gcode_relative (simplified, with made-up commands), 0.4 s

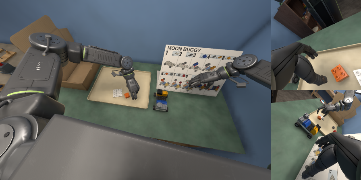R 489 -282 130, 0 0 -100, -11 99 0, 80, tips 13 -7 104, 18 85 106, 3 85 106, -11 86 102, -23 83 88. L 388 103 68, 0 -1 -100, 78 62 0, 58, tips 12 -3 104, 19 -74 105, 5 -74 105, -9 -33 56, -18 -33 50. Camera 120 15 581, 50 12 -86, 23 -97 0

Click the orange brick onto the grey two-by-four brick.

T1 G91 G1 X0.0 Y0.1 Z0.0 A0.0 B0.0 C0.0 S80.0
T2 G91 G1 X3.1 Y17.2 Z-12.6 A-0.2 B0.1 C-1.2 S57.8
